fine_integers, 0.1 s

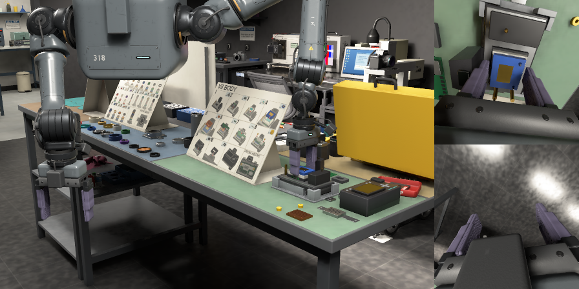R 511 -10 957, 0 0 -100, 0 -100 0, 94. L 88 531 949, 0 0 -100, 72 -69 0, 57. Base. Camera 1501 492 1393, -96 -15 -26, -15 99 -2
51088,-1025,95660,-31416,2,-1,9400,8825,53051,94876,-28891,-12312,-31,5706,0,0,0

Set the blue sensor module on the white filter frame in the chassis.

51090,-1028,95678,-31415,1,-2,9400,8828,53014,94845,-28881,-12307,-10,6183,-12,2,1
